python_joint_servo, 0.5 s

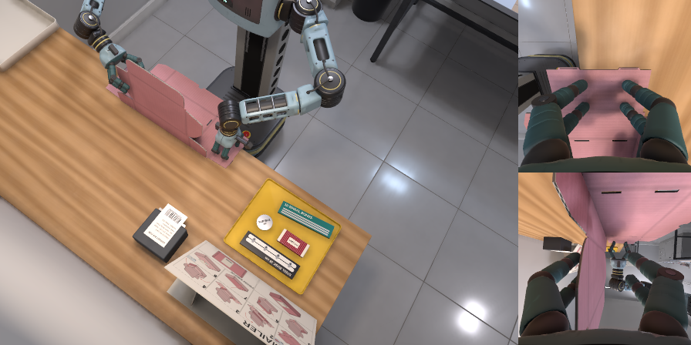R joints 57 58 -61 94 -51 56 17, 518 -124 126, 13 88 -45, -99 10 -8, 62, tips 19 -39 131, 19 39 131, -19 39 131, -19 -37 131. L joints 88 53 -99 99 -93 79 47, 482 240 17, 0 0 -100, 100 1 0, 45, tips 19 31 131, 19 -31 131, -19 -31 131, -19 31 131. Torso joints 599. Base. Camera 972 566 1215, -37 -14 -92, -57 82 10
right.servo_j([0.999, 1.006, -1.072, 1.639, -0.891, 0.971, 0.294])
right.gripper.move(0.062)
right.move_thumb(0.019, -0.039, 0.131)
right.move_index(0.019, 0.039, 0.131)
right.move_middle(-0.019, 0.039, 0.131)
right.move_ring(-0.019, -0.037, 0.131)
left.servo_j([1.530, 0.926, -1.731, 1.730, -1.624, 1.383, 0.817])
left.gripper.move(0.045)
left.move_thumb(0.019, 0.031, 0.131)
left.move_index(0.019, -0.031, 0.131)
left.move_middle(-0.019, -0.031, 0.131)
left.move_ring(-0.019, 0.031, 0.131)
torso.move(0.599)
base.move(0.000, 0.000, 0.000)

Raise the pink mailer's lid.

right.servo_j([1.160, 0.898, -1.179, 1.480, -0.898, 0.944, 0.745])
right.move_ring(-0.019, -0.039, 0.131)
left.servo_j([1.513, 0.920, -1.741, 1.721, -1.637, 1.361, 0.826])
left.gripper.move(0.043)
left.move_thumb(0.019, 0.031, 0.132)
left.move_index(0.019, -0.028, 0.131)
left.move_middle(-0.019, -0.028, 0.131)
left.move_ring(-0.019, 0.029, 0.131)
